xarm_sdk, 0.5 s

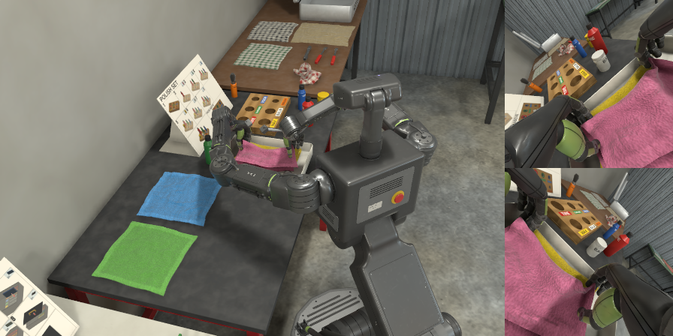R 502 -2 45, 2 -4 -100, 82 -57 4, 41, tips 15 22 124, 20 77 125, 4 78 125, -13 73 122, -27 75 110. L 643 140 46, -4 -3 -100, -60 80 0, 36, tips 15 -22 125, 21 -72 125, 4 -72 126, -13 -73 122, -28 -75 109. Base. Camera -884 785 1206, 72 -32 -61, -45 -89 -6
right.set_servo_cartesian([502.4, -1.5, 44.8, 177.8, 1.3, 55.2])
right.set_gripper_position(362)
right.move_thumb(14.9, 21.8, 124.4)
right.move_index(20.3, 77.3, 125.0)
right.move_middle(4.1, 77.9, 125.0)
right.move_ring(-12.6, 72.7, 121.8)
right.move_little(-27.4, 75.0, 109.6)
left.set_servo_cartesian([643.2, 139.6, 46.4, -179.8, -2.8, -143.3])
left.set_gripper_position(316)
left.move_thumb(14.5, -21.6, 124.6)
left.move_index(21.3, -72.1, 125.2)
left.move_middle(4.2, -72.4, 125.7)
left.move_ring(-12.7, -73.0, 121.8)
left.move_little(-28.0, -74.9, 109.4)
base.move(0.0, 0.0, 0.0)

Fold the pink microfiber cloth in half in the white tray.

right.set_servo_cartesian([510.4, -8.7, 82.6, 177.8, 1.3, 55.2])
right.set_gripper_position(531)
right.move_thumb(14.8, 12.4, 124.5)
right.move_index(20.4, 88.4, 124.1)
right.move_middle(4.0, 86.9, 125.0)
right.move_ring(-12.6, 82.2, 121.8)
right.move_little(-27.5, 83.8, 109.6)
left.set_servo_cartesian([650.0, 131.8, 83.2, -179.8, -2.8, -143.3])
left.set_gripper_position(477)
left.move_thumb(15.5, -12.1, 124.6)
left.move_index(21.3, -81.4, 125.2)
left.move_middle(4.2, -80.8, 125.7)
left.move_ring(-12.7, -81.3, 121.8)
left.move_little(-27.0, -84.2, 109.4)
base.move(0.0, -0.1, 0.0)
